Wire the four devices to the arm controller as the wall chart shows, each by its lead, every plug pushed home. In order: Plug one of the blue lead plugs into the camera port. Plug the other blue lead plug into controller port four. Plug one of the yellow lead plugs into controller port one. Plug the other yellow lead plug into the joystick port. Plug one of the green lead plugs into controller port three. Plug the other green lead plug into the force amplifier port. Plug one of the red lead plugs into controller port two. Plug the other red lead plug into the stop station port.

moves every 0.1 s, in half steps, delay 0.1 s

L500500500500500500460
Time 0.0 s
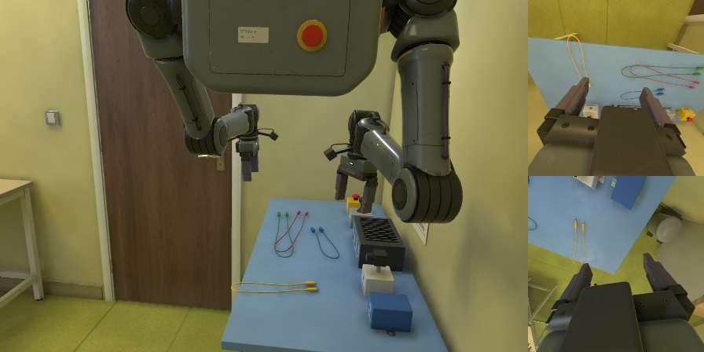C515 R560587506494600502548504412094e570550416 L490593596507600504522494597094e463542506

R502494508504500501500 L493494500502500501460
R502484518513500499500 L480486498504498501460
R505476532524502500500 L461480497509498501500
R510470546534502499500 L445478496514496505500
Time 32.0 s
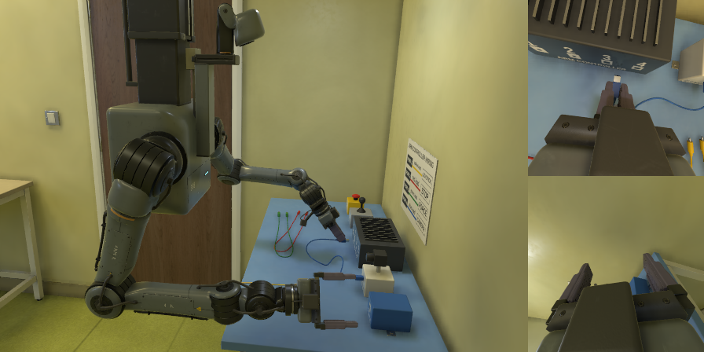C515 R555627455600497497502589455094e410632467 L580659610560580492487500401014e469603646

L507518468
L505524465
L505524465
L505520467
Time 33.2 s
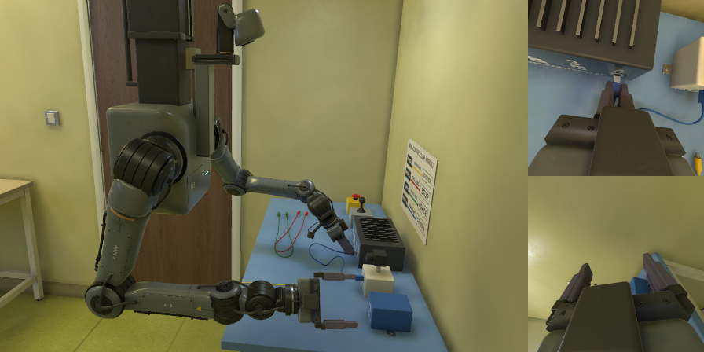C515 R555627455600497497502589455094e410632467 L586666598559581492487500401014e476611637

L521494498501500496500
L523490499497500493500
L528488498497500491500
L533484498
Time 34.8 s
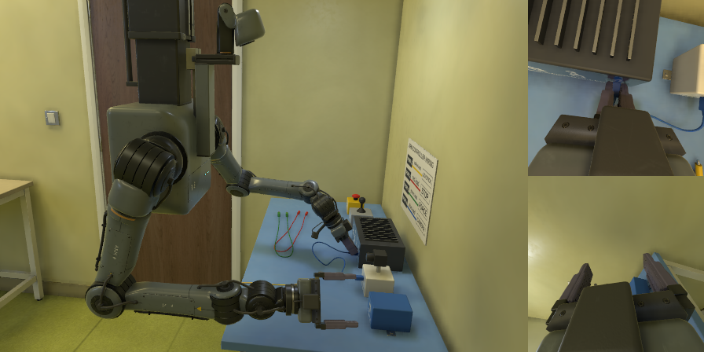C515 R555627455600497497502589455094e410632467 L589666598559581492487500401014e478611636

L498502499
L500500500500500500516
hold
hold
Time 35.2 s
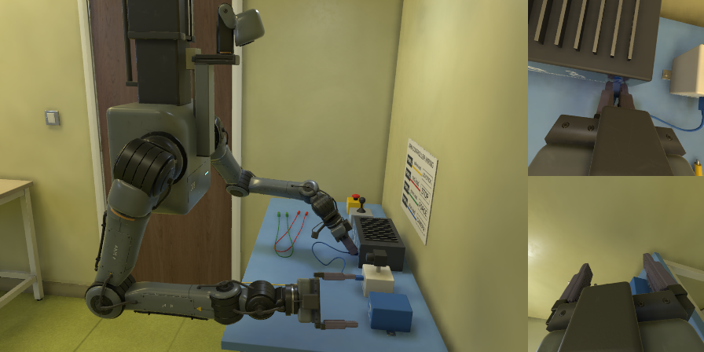C515 R555627455600497497502589455094e410632467 L589666598559580492487500401014e478611636

hold
hold
hold
L498498499
L490488500
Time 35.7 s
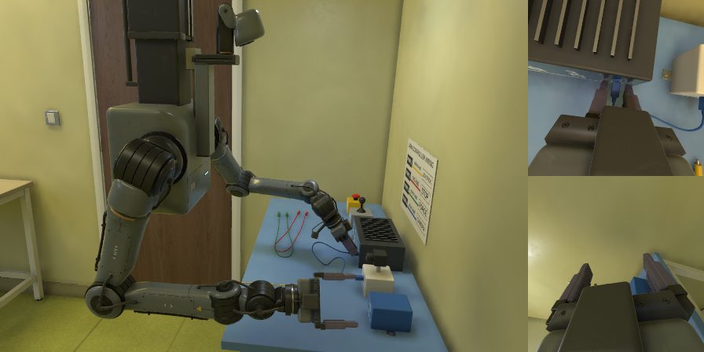C515 R555627455600497497502589455094e410632467 L589666598559580492487500401030e478611636

L477476501
L463466497
L450458488500498500500
L438456470500496500500
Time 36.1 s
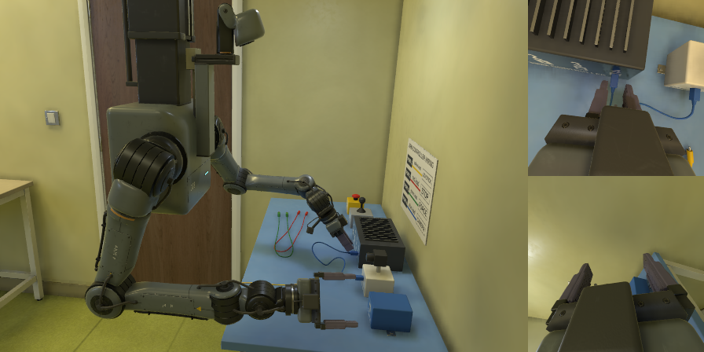C515 R555627455600497497502589455094e410632467 L580657596559580493488500401030e473609639

L430462450500494500500e477498509
L429472434500494500500
L433482425500492500500
L437492418500492500500
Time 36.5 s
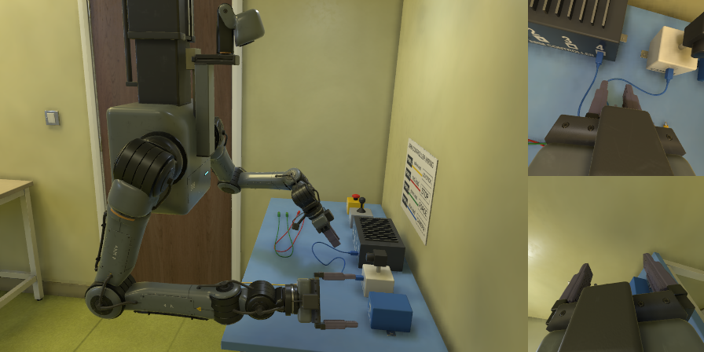C515 R555627455600497497502589455094e410632466 L566652584560580496492500400030e469611639

L441502413500492500500
L444508413500492500500e496542446
L445512411500492500500e501532452
L449518412500490500500e523510477
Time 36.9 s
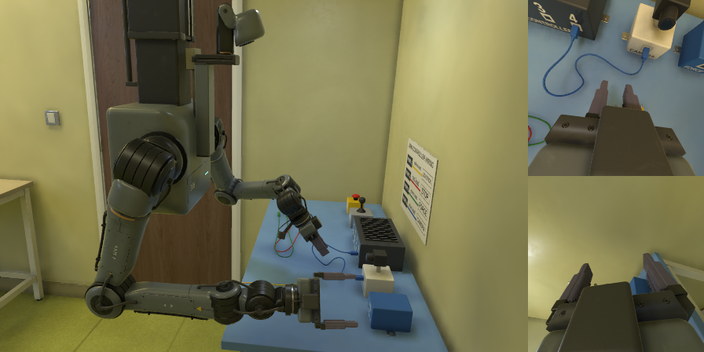C515 R555627455600497497502589455094e410632467 L552653562560580500500500400030e468620629

L452524414500490500500e551488496
L461532430500494500500e571474503
L471538446500496500500
L482538466
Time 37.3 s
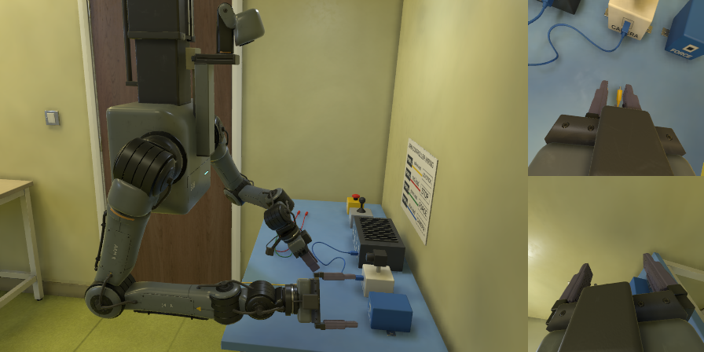C515 R555627455600497497502589455094e410632467 L544659549560580503505501400030e482615628

L489534485499498502500
L495522497
hold
hold
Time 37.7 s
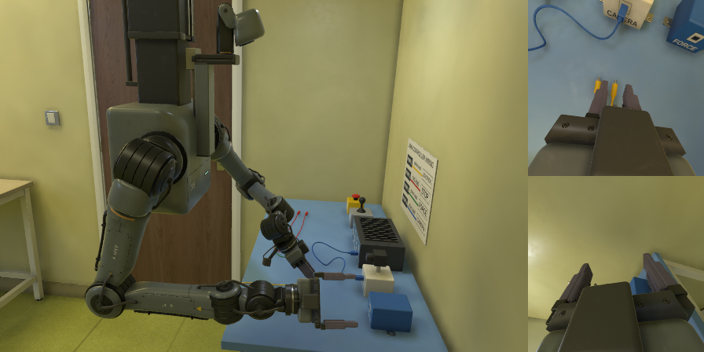C515 R555627455600497497502589455094e410632467 L543664547560580504506500400030e489611629

hold
L499512497
L498528496
L501540498498500499500
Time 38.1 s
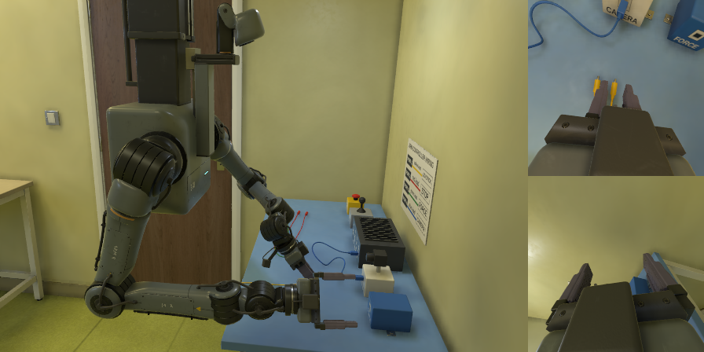C515 R555627455600497497502589455094e410632467 L543668546560580503506500400030e493608629

L502546501
L502538504
L497526501
hold
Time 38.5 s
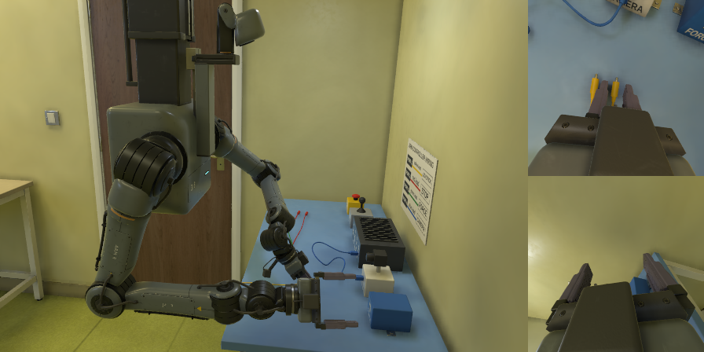C515 R555627455600497497502589455094e410632467 L543675547560580503506499400030e504599628

hold
hold
L500502500500500500470
hold
L500500500
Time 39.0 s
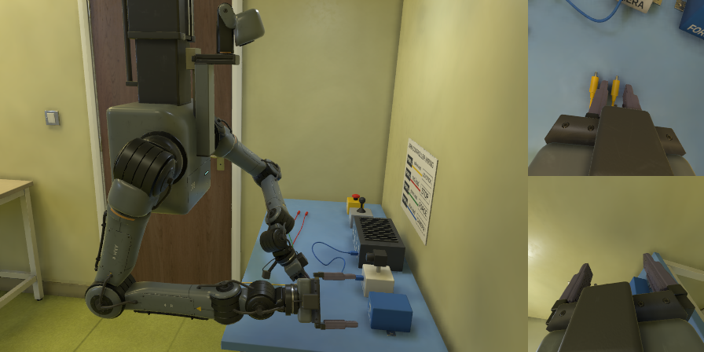C515 R555627455600497497502589455094e410632467 L543675547560580503506499400030e505599628

hold
hold
hold
hold
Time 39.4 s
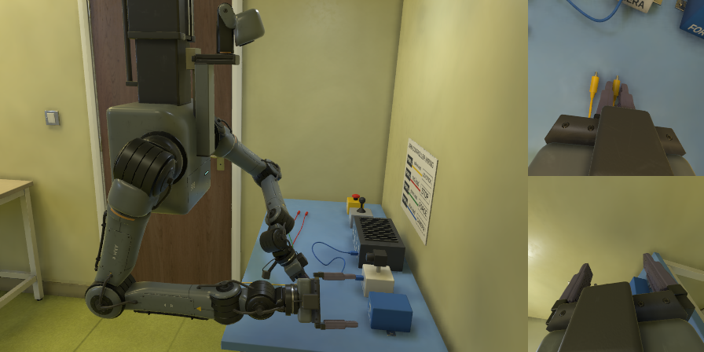C515 R555627455600497497502589455094e410632467 L543675547560580503506500400012e505599628

hold
L500498500
L500484500
L502468501
L502454508
